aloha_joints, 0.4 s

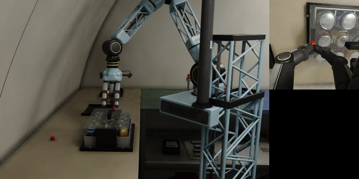R joints 5 28 64 127 -31 44 -58, 366 378 993, -6 5 -100, -73 68 8, 0, tips 0 -12 176, 30 111 167, 0 7 177, -30 112 167. Torso joints 495. Base. Camera -753 1198 1362, 74 -64 -22, -65 -76 0
[0.089, 0.495, 1.117, 2.219, -0.541, 0.760, -1.012, 0.00, 0.000, -0.012, 0.176, 0.030, 0.111, 0.167, 0.000, 0.007, 0.177, -0.030, 0.112, 0.167, 0.495, 0.000, 0.000, 0.000]

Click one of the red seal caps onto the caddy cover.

[0.068, 0.509, 1.089, 2.225, -0.565, 0.743, -0.997, 0.00, 0.000, -0.004, 0.173, 0.030, 0.105, 0.171, 0.000, -0.004, 0.173, -0.030, 0.105, 0.172, 0.494, 0.000, 0.000, 0.000]
